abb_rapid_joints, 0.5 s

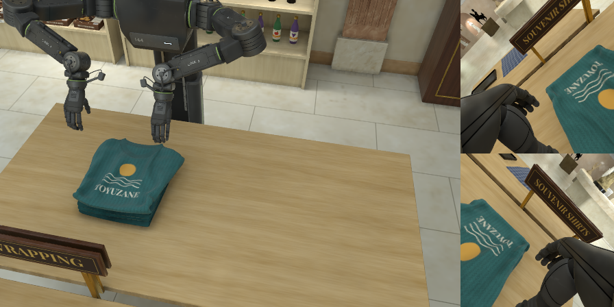R joints 109 46 -119 120 62 -62 82, 495 -147 1075, -11 0 -99, 99 3 -11, 67, tips 12 -1 104, 18 79 105, 3 79 105, -10 79 103, -23 80 90. L joints 109 42 -119 119 62 -65 89, 494 131 1074, -11 -1 -99, -99 -4 11, 67, tips 12 0 104, 18 -79 106, 3 -79 105, -11 -79 102, -23 -79 90. Torso joints 835. Base. Camera 1501 567 2055, -69 -13 -71, -20 98 1
T_ROB_R: MoveAbsJ [109.1,45.5,-119.0,120.1,61.7,-62.3,81.8], vmax, fine, tool0;
T_ROB_R: g_MoveTo 67.4;
T_ROB_R: Set_thumb [12.4,-1.0,104.0];
T_ROB_R: Set_index [17.6,79.2,105.2];
T_ROB_R: Set_middle [3.2,78.9,104.9];
T_ROB_R: Set_ring [-10.5,79.2,102.5];
T_ROB_R: Set_little [-23.4,80.1,89.8];
T_ROB_L: MoveAbsJ [108.9,41.5,-118.8,119.5,61.8,-65.0,88.7], vmax, fine, tool0;
T_ROB_L: g_MoveTo 66.9;
T_ROB_L: Set_thumb [12.2,0.2,104.3];
T_ROB_L: Set_index [18.1,-79.5,105.7];
T_ROB_L: Set_middle [3.0,-79.2,105.5];
T_ROB_L: Set_ring [-10.6,-79.5,102.2];
T_ROB_L: Set_little [-22.7,-78.9,90.2];
Set_torso [835.1];
Set_base [0.0,0.0,0.0];

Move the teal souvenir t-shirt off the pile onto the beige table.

T_ROB_R: MoveAbsJ [102.7,37.2,-119.7,104.9,58.2,-55.9,81.3], vmax, fine, tool0;
T_ROB_R: g_MoveTo 67.6;
T_ROB_R: Set_thumb [12.5,-1.1,104.0];
T_ROB_R: Set_index [17.5,79.4,105.2];
T_ROB_R: Set_middle [3.3,79.0,105.0];
T_ROB_R: Set_ring [-10.4,79.4,102.5];
T_ROB_R: Set_little [-23.2,80.2,89.6];
T_ROB_L: MoveAbsJ [102.4,34.4,-119.4,104.3,58.1,-57.7,85.3], vmax, fine, tool0;
T_ROB_L: g_MoveTo 67.1;
T_ROB_L: Set_thumb [12.3,0.3,104.3];
T_ROB_L: Set_index [18.0,-79.4,105.8];
T_ROB_L: Set_middle [3.0,-79.4,105.5];
T_ROB_L: Set_ring [-10.6,-79.6,102.2];
T_ROB_L: Set_little [-22.9,-80.3,89.6];
